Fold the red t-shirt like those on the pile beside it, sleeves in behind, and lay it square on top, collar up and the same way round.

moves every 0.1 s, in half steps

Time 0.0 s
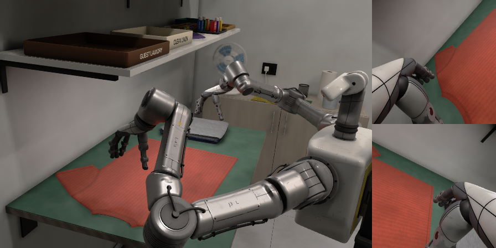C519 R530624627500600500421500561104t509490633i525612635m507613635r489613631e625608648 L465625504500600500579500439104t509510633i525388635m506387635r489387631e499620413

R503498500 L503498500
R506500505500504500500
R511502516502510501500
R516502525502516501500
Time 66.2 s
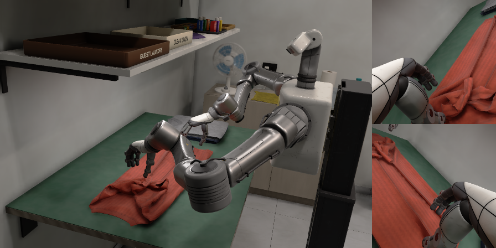C519 R516661633485599499402485489057t513514634i525587635m506587635r489588632e589592712 L466654546487598512564518425057t513486634i525413635m507413635r489412631e520607437

R514514432501484496500e425468470 L483506489498516499500i500500501e493474502
R510512430499484494500e427480467 L481504488498516499500e494474501
R506510429499482494500r500499500e434496465 L483506489497516500500i500501500
R500508430500482497500t500501500m500499500e437506467 L480506490496516499500
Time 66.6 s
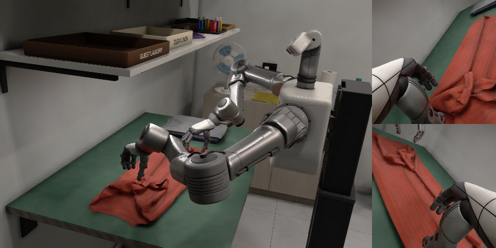C519 R518664617488599498403488477056t513515634i525587635m506587635r489587632e574588705 L462656544489599512554516417057t513485634i525413636m507413635r489412631e519601437

R496508429500482497500e436508462 L480506490497516498500m500501500
R493508427501482496500e433506456 L480504490498518499500
R490506424500482497500e435504453 L478506489497518500500
R488504423500482497500i500499500 L478508489497516500500
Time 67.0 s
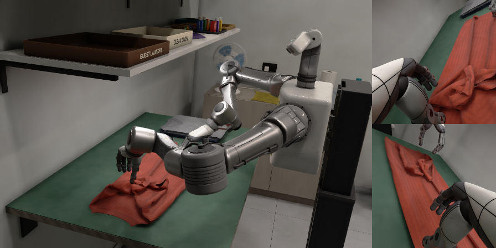C519 R516666601491600497407491464055t513515634i525587635m506586635r489587632e559589695 L456658541492599511543513411056t513485634i525414635m507413635r489412631e516596439

R487502422501482498500r500499500 L478504489497518500500r500501500
R487502422501482498500t500501500 L480504490496518499500t500499500
R485502421501482498500e444500438 L480506490496518499500
R483502419501484498500 L480508490496518499500
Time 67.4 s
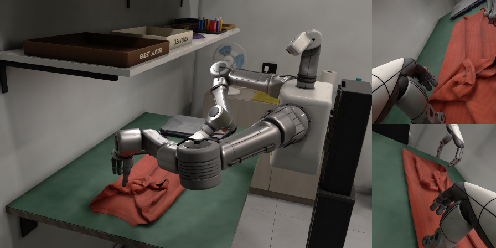C519 R513667583494600498413494451054t513516634i525586635m506586635r489586632e546590681 L451660538494599509530511405055t513485634i525414635m507413635r489413631e514595441

R483502417498482499500e451494432 L480506490497518500500m500501500
R482502418498482499500i500499500m500499500 L478506489497518500500i500501500
R482500421501482498500 L477506490496518499500
R481500423501482498500 L479504491496518499500
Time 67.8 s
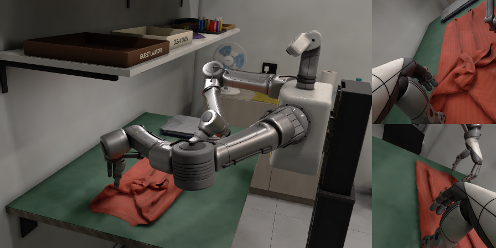C519 R509668565496600498420496440053t513516634i525585635m506585635r489586632e535588665 L446662536496600508517509402054t513485634i525414635m507414635r489413631e510597445

R480500424498484499500e468490433 L480504490497518500500r500501500
R479498426498484499500t500501500 L480506490497518500500t500499500
R477500427500484500500 L482508491496518499500
R475500431500484500500 L482508491496516499500
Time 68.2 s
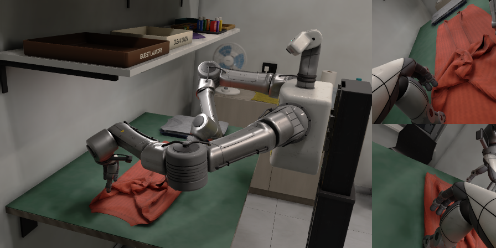C519 R504668550498600498428497431052t513517634i525585635m506585635r489586632e529585649 L442664533497600507504507400054t513484634i525414635m507414635r489414631e506600449

R472498434500486500500 L480504493496516499500
R470498434500486500500 L482504491497516500500
R468498436500486500500e488486430 L482506491497516500500
R468498440499486502500e492480428 L483506489496516499500
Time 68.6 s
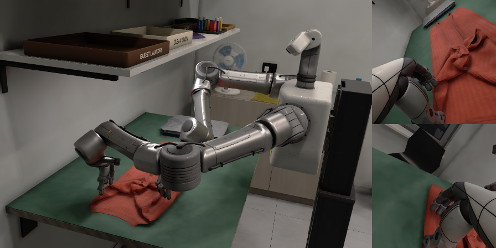C519 R497669533500600499437499422052t513517634i525585635m506585635r489586632e526582634 L437666531498600505490505401053t513484634i525414635m507414635r489414631e503603454

R465498443499486502500e494484428 L483504492496514499500
R464498448500486500500e497486428 L485504493497514500500
R465496451502488501500e501480426 L488502493497512500500
R477498465500492503500e500506454 L492502497497508500500
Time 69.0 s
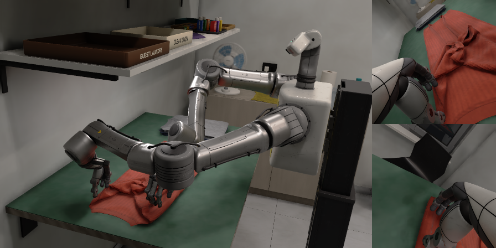C519 R490669522500600499445500417052t513517634i525585635m506585635r489586632e525577618 L433667529499600503480503402053t513484634i525414635m507414635r489414631e499605460

R492498487e496542502
Re494568531
R502498504e497580533 L503496502500500500500
Re502584527
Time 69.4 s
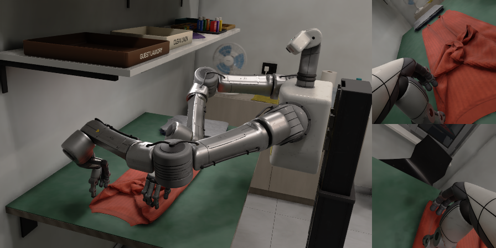C519 R487669519499600499447499415052t513517634i525585635m506585635r489586632e525589621 L432667529499600502478502402053t513484634i525414635m507414635r489414631e498605461

Re505588519 L503500500
R498496493500498500500e506568502 L498496499500502500500i500501500m500501500
R485500476500494500500e503530472 L495502496498506499500
R472498461500490500500e498490440 L491502496497510500500
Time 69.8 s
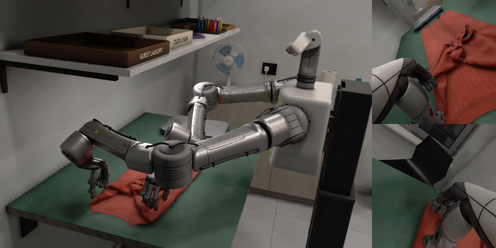C519 R485669516500600499448499414052t513517634i525585635m506585635r489586632e525602622 L431668528500600502476502403053t513484634i525415635m507415635r489414631e498606462

R467498455500488500500e499478432 L489504494497512500500
R469498459500490500500 L489502494497510500500
R471496463502492501500 L491500496497508500500
R476496472500492503500e509514449 L495500496498508499500
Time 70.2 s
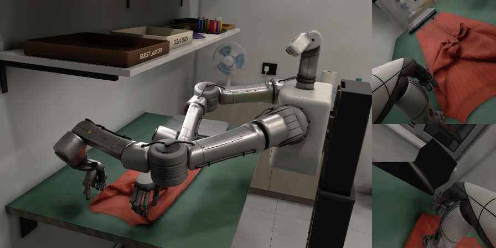C519 R478669507501600500456501410052t513517634i525585635m506585635r489586632e526599607 L428669526500600501468500405053t513484634i525415635m507415635r489414631e495607467

R491496486499496502500
hold
hold
hold
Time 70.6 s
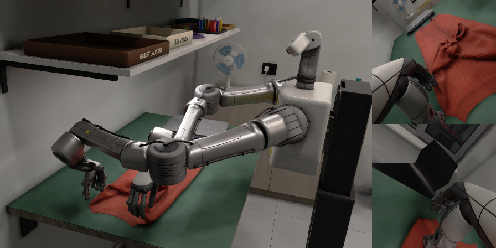C519 R476669505500600500457500410052t513517634i525585635m506585635r489586632e527600605 L428669526501600501466501406053t513484634i525415635m507415635r489414631e494607468

hold
hold
R503498502
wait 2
R502500501500498500500 L504504498502500501500t500499500r500501500
R502502501502496501500 L505510496503502500500
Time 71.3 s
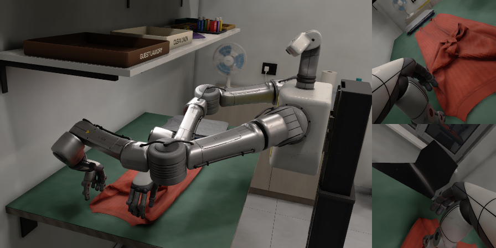C519 R476669505500600500457500410052t513517634i525585635m506585635r489586632e527600605 L428669526501600501466501406052t513484634i525415635m507415635r489414631e495607468

R503502500 L505508496503502500500
hold
hold
hold
hold
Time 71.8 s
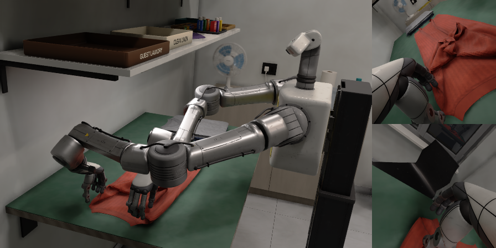C519 R476670505500600501459501409052t513517634i525585635m506585635r489586632e527601604 L428671526501600502466502406052t513483634i525415635m507415635r489415631e495608468

hold
L503498502
hold
L503496502
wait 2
R503498502
R505498506 L504498505 B500502500
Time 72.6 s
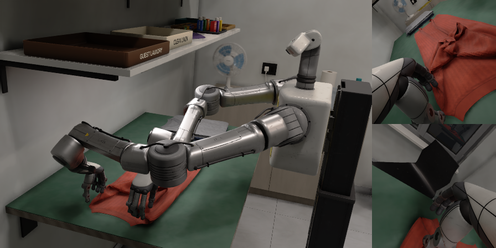C519 R476670505500600501459501409052t513517634i525585635m506585635r489586632e527601604 L428671526501600502466502406052t513483634i525415635m507415635r489415631e495608468

R507498510 L507498510 B500504500
R509498514 L509498514 B500507500
R511498518 L509498517 B500510500
R511498521 L511496521 B500512500
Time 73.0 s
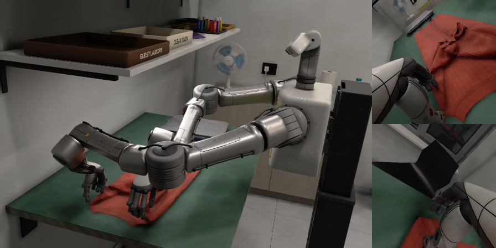C519 R476670505500600501459500409052t513517634i525585635m506585635r489586632e525600605 L428671526501600502466502406052t513483634i525415635m507415635r489415631e494609466

R511498526 L513498525e494498511 B500513500
R514498528 L514498528 B500514500
R514498528 L514496528 B500514500
R513498525 L512496524 B500514500
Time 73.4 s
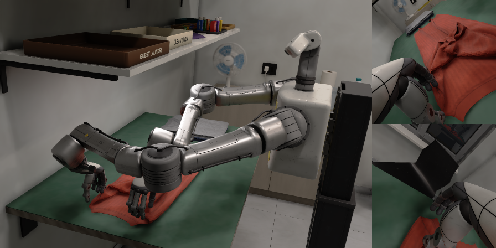C519 R476670505500600501459500409052t513517634i525585635m506585635r489586632e522600607 L428671526501600502466502406052t513483634i525415635m507415635r489415631e491608461

R511498521 L511496521 B500512500
R511498518 L511498518 B500510500
R508498516 L511498516 B500507500
R507498510 L507496510 B500505500
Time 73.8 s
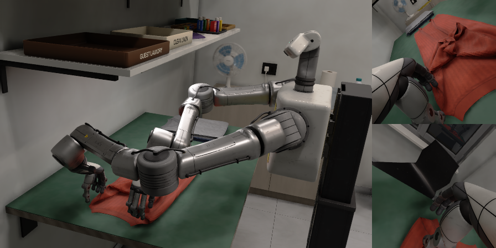C519 R476670505500600501459500409052t513517634i525585635m506585635r489586632e520600607 L429671526501600502466502406052t513483634i525415635m507415635r489415631e489608457

L504496505
hold
hold
L504498501
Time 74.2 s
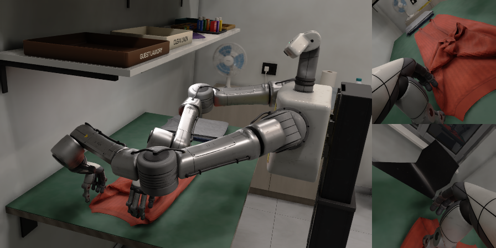C519 R476670505500600501459501409052t513517634i525585635m506585635r489586632e520600607 L428671526501600502466502406052t513483634i525415635m507415635r489415631e489609457

R501504498500496500500 L504502498
R499510494503492500500 L505506496503502500500r500501500
R499514494504490498500 L506510495504502498500t500499500i500501500m500501500
R499514494504488498500 L506510495504502498500
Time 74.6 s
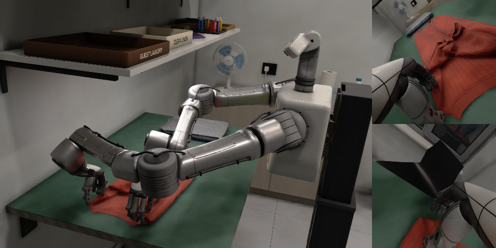C519 R475673503501600503465503407052t513517634i525585635m506585635r489586632e520601604 L429673525502600504465505407051t513483634i525416635m507416635r489415631e490610456

R498512496503488500500 L507508498503502500500
R500510497503490500500 L507508498503502500500
R501508498 L504506498
R502506501 L503506500
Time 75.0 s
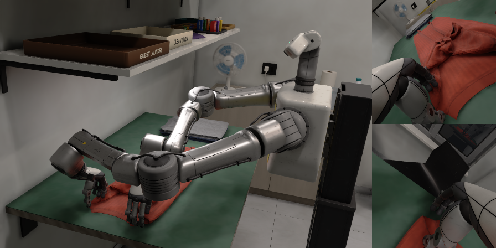C519 R475675503501600504470505405052t513517634i525585635m506585635r489586632e521602601 L430675524502600506463506407050t513482634i525416635m506416635r489416631e490611456

R502506501 L504506501
R504508501 L504508501
R504508501 L503508500
R503508502 L502508501
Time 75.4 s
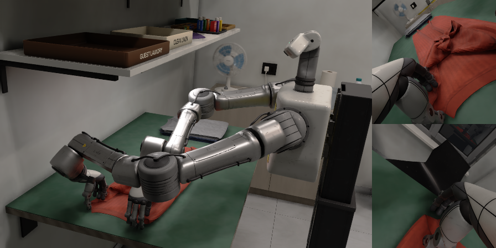C519 R475677503501600504470505405052t513517634i525585635m506585635r489586632e521603600 L430677524502600506464506407050t513482634i525416635m506416635r489416631e490613456

R502506501 L502506501
R503506500 L504506501
hold
hold
hold
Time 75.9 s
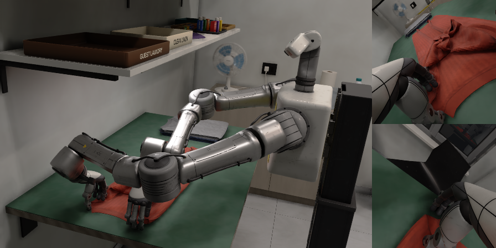C519 R475678503501600504470504405052t513517634i525584635m506585635r489586632e521604600 L430678524502600506464506407050t513482634i525416635m506416635r489416631e490613457

R505504504t500503500i500498500m500498500r500497500 L503502502501500498500t500498500i500502500m500502500r500502500
R504504505503500500500t500506499i500497500m500499500r500494500 Lt500495500r500505500
R504504505504500498500t501516497i499491499m500496499r500494500 L504504505504500498500t501485498i499508499m500504499r500506500
R505504506504500498500t501520497i499488499m500495499r500495500 Lt502479496i499510499m500506499
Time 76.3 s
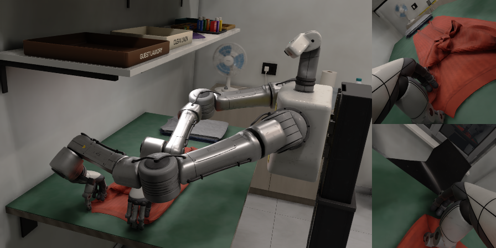C519 R475678503502600506470506405041t515526633i524584635m506582635r489580632e521604599 L430678525503600507464508407043t514479634i524421635m506419635r489421631e490613457

R504504508t502525494i499482497m500492498 L505504506t503470493i499514498m500508498r500503500
R503504510503500500500t502525492i499480496m500490498r500496500 L505502506503500500500t502471491i499516497m500510498r500504500
R504502508503500500500t501518494i499484497m500491499r500494500 L504500505503500500500t501482494m500510498r500506500
R505498504503500500500t499508498i500493499m500493500r500492500 L503500502t499492498r500507500
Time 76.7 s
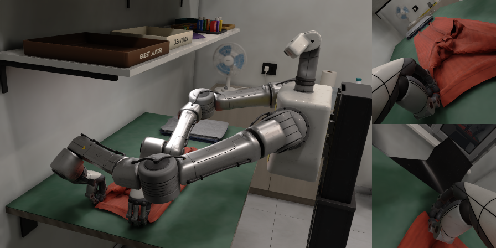C519 R475678504502600507470507405004t519548628i523564632m506571633r489576632e521604600 L430678526503600509464510407004t519451627i524433633m506429633r489426631e490614457

R505500504t498500501m500495500r500491499 L503500502t498500501i500506499m500504500r500506500
R504500505t498498502i500499501m500497501r500492499 L505498504t498502502i500504500m500503501r500505500
R505498506503500500500t498495503i500501501 L505498504501500498500t498504502i500503500r500504500
R505498506t498494503r500495500 L505500504t498503502m500503501r500504500
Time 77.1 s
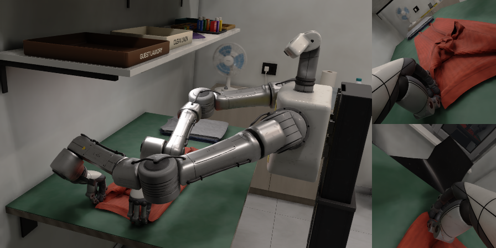C519 R475678505502600509470509405005t518545630i524564633m506568634r489567631e521603600 L431678527504599510464511407005t518455630i524436633m506432634r489433631e490614457

R504500505t498495503i501501501r500496500 L505500504t498502501i500501500r500504500
R504500505t498497501m500499500 L505500504t499500501i500501500
R505500506501500498500t499501500i500497500m500498500 L504500505502500501500t499496499i500503500m500502500
R505500506t499504499i499495499m500496500r500498500e499496494 Lt500493498i500505499m500503499r500501500
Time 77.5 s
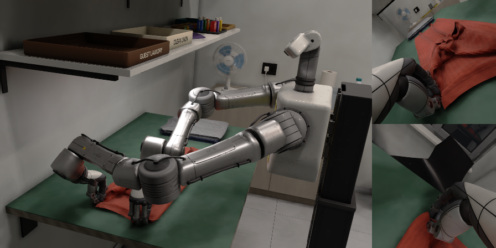C519 R476678506503600509470509405006t518543631i524565634m506567634r489564631e521603601 L431678527504599510464511407004t518456631i524437633m506435634r489436631e490615457

R505500506t500509497i499492498m500495499 L505500504t500488496i500507498m500504499r500502500
R505500506t500512495i499491497m500494498r500498500 L504500505501500498500t501485494i499509497m500505498
R502500507502500501500t501516493i499489496m500493498r500498500 L504500505t501483492i499511496m500506498r500502500
R502500507503500500500t501517493i499488496 L504500505t501483492i498512496m500506498r500502500
